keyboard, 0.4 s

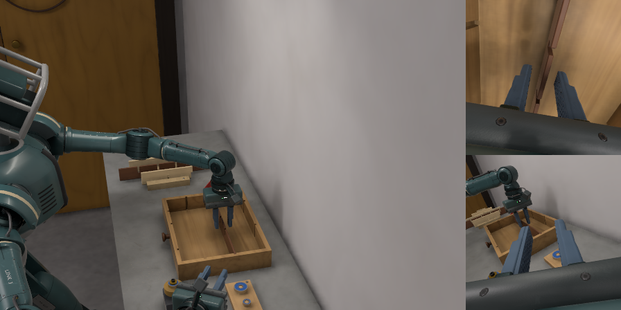R -48 888 1067, 32 0 95, 95 0 -32, 30. L -39 1041 1487, 0 100 0, -97 0 -23, 30. Base. Camera 1096, 0 48 88, 100 1 0

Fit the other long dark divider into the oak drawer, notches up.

L> a7 r49 w12 e3
